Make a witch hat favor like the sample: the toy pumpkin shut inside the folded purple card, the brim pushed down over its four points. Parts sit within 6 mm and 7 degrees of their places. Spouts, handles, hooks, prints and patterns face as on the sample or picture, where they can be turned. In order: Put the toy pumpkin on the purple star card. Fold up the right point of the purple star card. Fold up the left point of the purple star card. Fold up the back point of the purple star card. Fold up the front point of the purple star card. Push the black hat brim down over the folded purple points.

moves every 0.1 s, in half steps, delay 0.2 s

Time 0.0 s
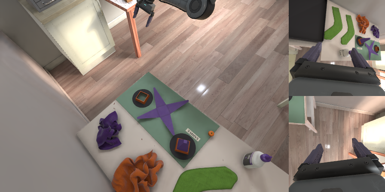C561 R476656474455588489423467554094e549600409 L645645231434571478441468574094e725587312

hold
B502497500
B506489500
B512478500
B518467500
B523459500
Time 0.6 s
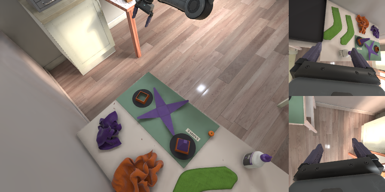C561 R473656475455588489423467554094e547600410 L642645232434572478441469574094e723587313

B526452500
B528448500
B530445500
B530445500
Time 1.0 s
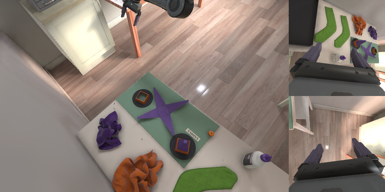C561 R452656481455588489423467554094e528600415 L621645238434572478441468574094e704587319

B529448500
B526452500
B523459500
B518467500
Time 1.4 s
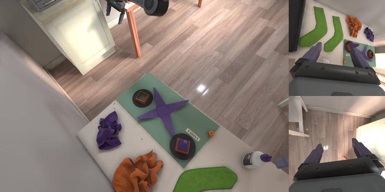C561 R425656489455588489423467554094e502600423 L595645246434571478441468574094e677587326

B513477499
B507487499
hold
hold
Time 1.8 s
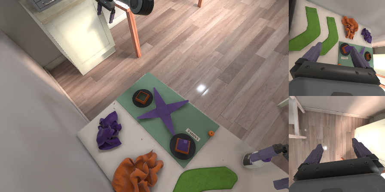C561 R411655494455588489423467554094e485600428 L580645251434571478441468574094e660587331

hold
hold
hold
hold
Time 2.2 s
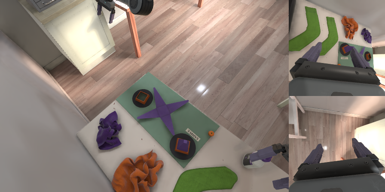C561 R411656494455588489423467554094e484600429 L580645251434572478441468574094e660587332

hold
Re515508501
Re523512499
Re523510499
Re519508500
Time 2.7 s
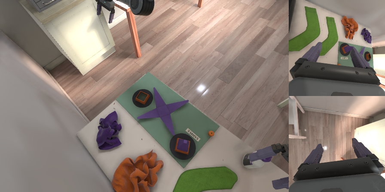C561 R411656494455588489423467554094e486601429 L580645251434571478441468574094e659587332

hold
R500500500500500500476e515506501 L500500500500500500460
R496498492506490502500e519508500 L497502503498500499460
R498500487514478503500 L496506507498502499460
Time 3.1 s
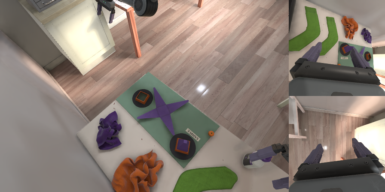C561 R411656494455589489423467554094e490603429 L580645251434572478441468574094e659587332

R492498474525460506500 L489510513496504501500
R488496460535442508500 L485512518491504501460
R486496447544430508500 L486518523491504501472
R482498439549422510500e569522515 L485522527491504501500
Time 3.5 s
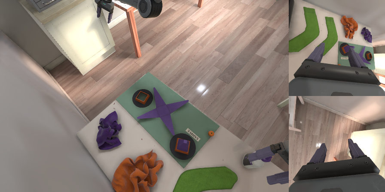C561 R410655491455589491416461536070e495605428 L578646252433571477442470576076e659588333

R483498431551416513500e570522525 L485522527492506499500
R484498427549416512500e565518532 L485522531492506499500
R485498419546416513500e558514541 L489520528491504501500
R486498415546416513500e552512551 L490524530491504501500
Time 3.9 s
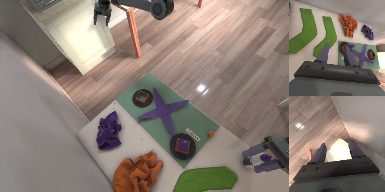C561 R406655476452587496421454460070e509610432 L575651259432569475446476580048e659591338

R489500412547416516500 L489524532491506501500
R491502406545416517500 L490522530491506501500
R498504398542416518500 L494522530493504502500
R500504392542414520500 L494522532493504502500
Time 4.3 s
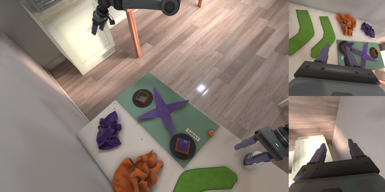C561 R403655456445584494470474409070e521613444 L572656265431567473449481584048e659593345

R505506390542414520500 L495520532494504500500
R511510386539414522500 L497520533494504500500
R519512382536414525500 L497520533493504502500
R526512378535412527500 L497522533493504502500e497508533
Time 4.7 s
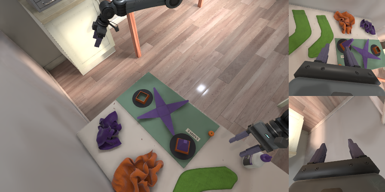C561 R404656432441579483535506407070e525613460 L571661272430565472452485586048e660594351

R535512377533412528500 L499522534493504502500
R542514375530412529500 L499520534493504502500
R551518374526412530500 L502518532494504500500
R557518374521412530500e446492509 L502520532496504501500
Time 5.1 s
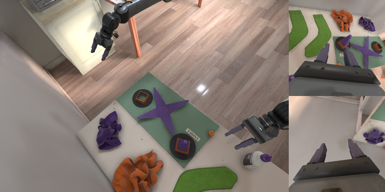C561 R412659404444574463580538453070e519611473 L571666280428562471455489589048e660595358

R566516379519412532500e448492499 L504520533495504503500
R575516384514414532500e445492494 L506518534493504502500
R581518390508416532500e443492487 L505518535494504500500
R586518394504416531500e445492475 L506518534496502501500
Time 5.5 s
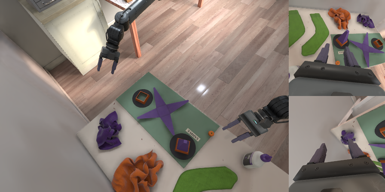C561 R427664377459570442578560518070e508609476 L572670287426561470458493590048e661595363

R593516398500416532500 L508518532496502501500e516486510
R600514405496418530500 L508516532494504500500e524480498
R600514415490422528500 L510514533494504500500e525480496
R595510424487428525500e466496444 L508514532495502503500e521482494
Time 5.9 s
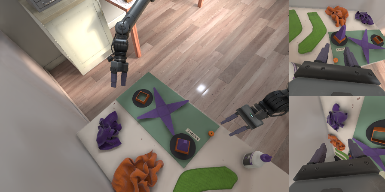C561 R448669354486565425535574558070e497607471 L573674295425559469460497591048e662593368

R578506444487444519500e477496450 L507512523e515484492
R555502462489460513500e481496462 L506508515498502499500e511490493
R527500482494478506500 L503504509e506494496
L501502504500500500500e503498499
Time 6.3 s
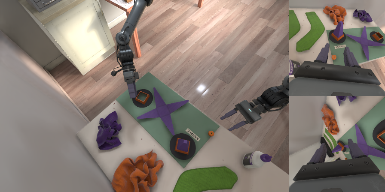C561 R468671340514558420493581558070e489606460 L575677300424557469461500592048e667589366

hold
hold
hold
hold
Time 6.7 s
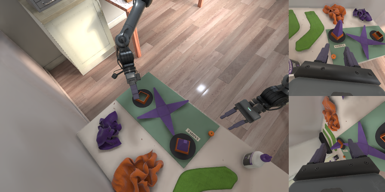C561 R470671338518557420488582556070e488606458 L575677302424558469462500592048e668589366

R500502500 L500502500
R500510500e500510500 L500510500e500510500
R500524500e500524500 L500524500e502524501
R500538500e498536499 L502538501e500538500
R500548500e499542496 L500548500e496544499
